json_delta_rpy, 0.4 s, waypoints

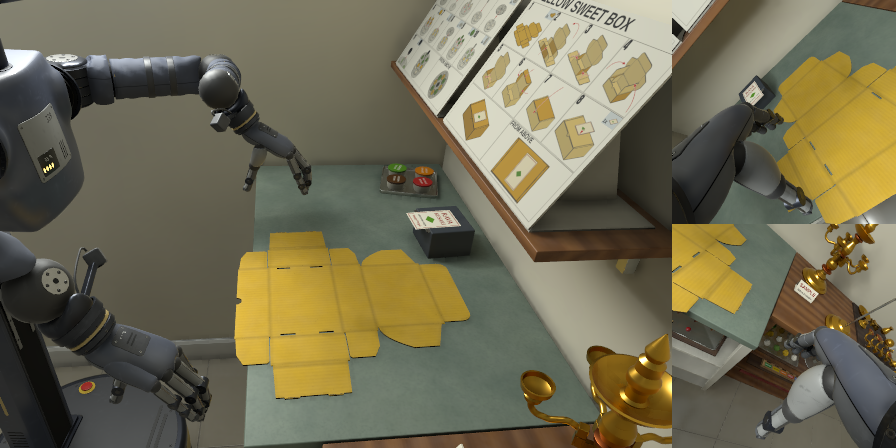R 427 -429 138, 0 0 -100, 100 0 0, 96, tips 15 -12 123, 21 106 124, 4 106 125, -13 107 122, -28 104 102. L 544 36 219, 0 0 -100, -100 0 0, 96, tips 15 12 123, 21 -106 124, 4 -106 125, -13 -107 122, -28 -104 102. Base. Camera 643 -897 717, 3 85 -53, 100 0 4

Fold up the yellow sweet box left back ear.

{"right": {"position": {"x": -0.8, "y": -1.3, "z": -0.1}, "rotation": {"roll": 0.0, "pitch": -0.1, "yaw": 0.0}}, "left": {"position": {"x": -0.7, "y": -1.3, "z": -0.2}, "rotation": {"roll": 0.1, "pitch": 0.0, "yaw": 0.0}}, "base": {"forward": 0.0, "left": 0.0, "turn_left": 6.1}}
